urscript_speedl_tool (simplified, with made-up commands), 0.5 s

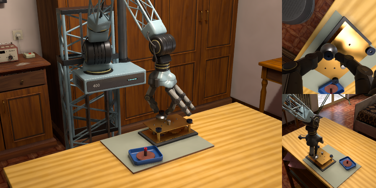R 83 592 1389, 0 100 0, 92 0 -39, 28, tips 0 -27 175, 30 125 157, 0 24 178, -30 125 157. Camera 699, 0 35 94, 100 1 0

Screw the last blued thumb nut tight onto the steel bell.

speedl(in_tool([0.000, 0.000, -0.001, 0.00, 0.01, -1.72]), a=5)
rq_move(208)
set_thumb([0.000, 0.000, 0.000])
set_index([0.000, 0.000, 0.000])
set_middle([0.000, 0.000, 0.000])
set_ring([0.000, 0.000, 0.000])
